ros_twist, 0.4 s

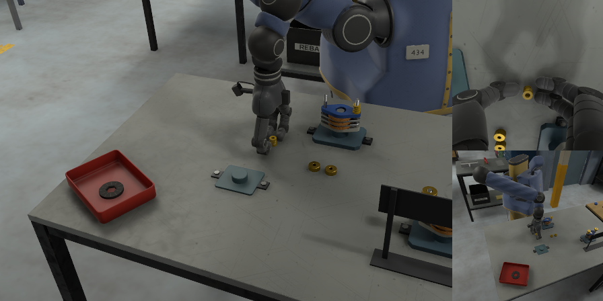R 445 -573 2, 0 1 -100, -81 58 0, 25, tips 0 -25 158, 15 23 160, -15 23 160. Base. Camera 1474 -818 773, -80 10 -59, 19 98 -8

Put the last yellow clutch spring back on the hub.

twist: {linear: {x: 0.000, y: -0.001, z: 0.000}, angular: {x: 0.00, y: 0.00, z: 0.00}}
gripper: {position: 0.015}
thumb: {thumb_x: 0.000, thumb_y: 0.013, thumb_z: -0.001}
index: {index_x: 0.000, index_y: -0.013, index_z: 0.000}
middle: {middle_x: 0.000, middle_y: -0.014, middle_z: -0.001}
cmd_vel: {linear: {x: 0.000, y: 0.000}, angular: {z: 0.000}}
